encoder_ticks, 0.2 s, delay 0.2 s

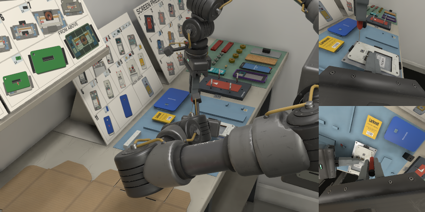R joints 115 32 -126 111 -63 13 -53, 499 -256 111, 0 0 -100, 61 -79 0, 14. L joints 63 7 -99 98 -9 -23 -112, 440 -209 34, 19 -88 -42, -98 -21 0, 0. Torso joints 703. Base. Camera 17 1048 823, 36 -79 -49, -90 -43 4
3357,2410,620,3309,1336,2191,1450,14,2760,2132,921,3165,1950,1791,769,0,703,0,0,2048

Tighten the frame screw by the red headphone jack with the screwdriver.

3366,2406,609,3308,1345,2195,905,0,2761,2130,918,3159,1941,1791,773,0,703,0,0,2048
